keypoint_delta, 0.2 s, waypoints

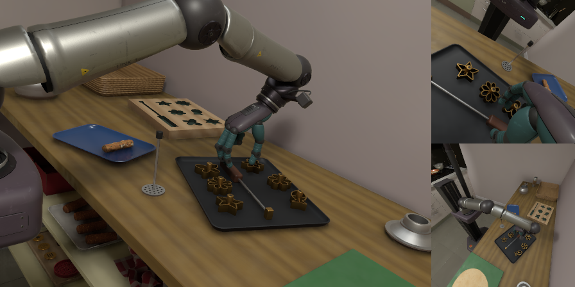R 111 350 871, 5 100 2, -93 5 -35, 45, tips 15 17 124, 24 76 125, 6 77 125, -10 40 66, -22 39 59. Base. Camera 412, 5 34 94, 99 -15 0

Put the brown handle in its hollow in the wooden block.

R500504499496501499504501502t500500500i500500500m500501500r500500500l500500500 B500500500
